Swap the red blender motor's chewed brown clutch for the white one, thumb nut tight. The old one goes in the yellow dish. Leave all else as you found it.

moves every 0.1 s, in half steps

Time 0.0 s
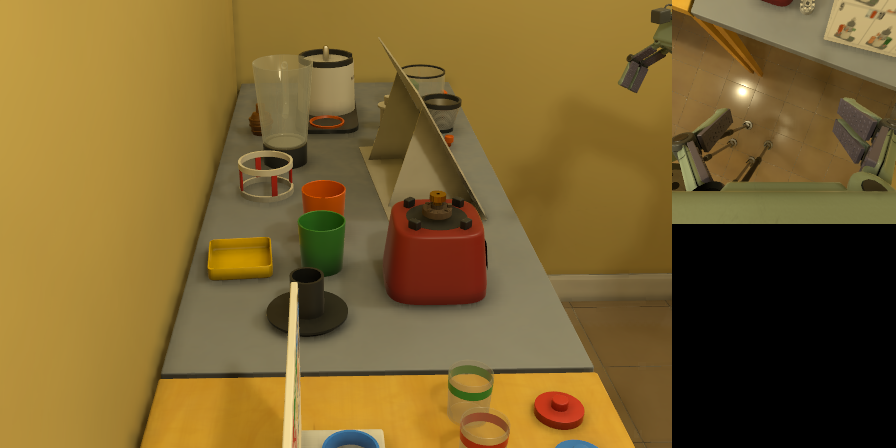C527 R637612599461590479462505592120e724612646

hold
R500494500
R500482500e500482500
R500468500e500466500
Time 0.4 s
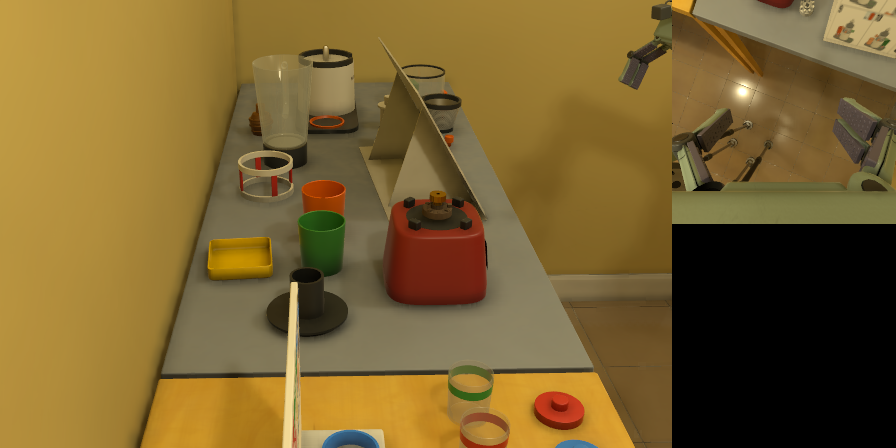C527 R637610599461590479462505592120e724610646

R500464500e502462500
R500476500e500474500
R500492500
hold
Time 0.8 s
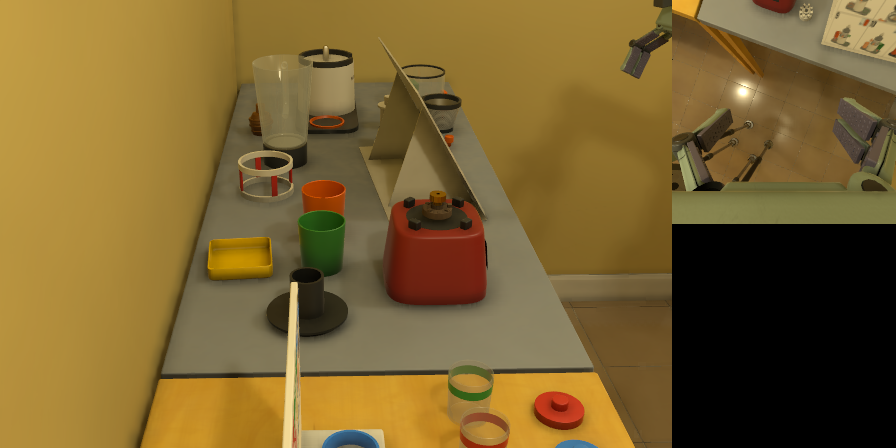C527 R637605599461590479462505592120e724605646

hold
hold
hold
B502501501
B508505504
